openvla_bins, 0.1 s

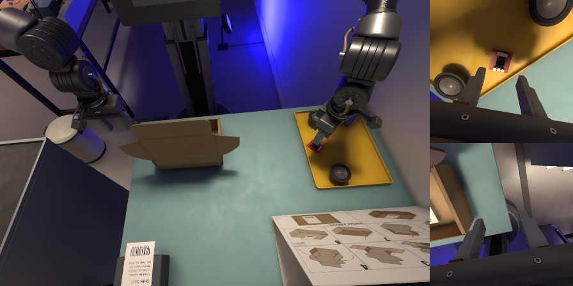R -306 -53 666, 9 49 87, -100 8 6, 50. L 341 -24 662, 9 49 87, -74 62 -27, 47. Base. Camera 1522, -9 -49 -87

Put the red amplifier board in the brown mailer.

128 128 128 128 128 128 117 130 134 139 128 128 128 75 128 128 128
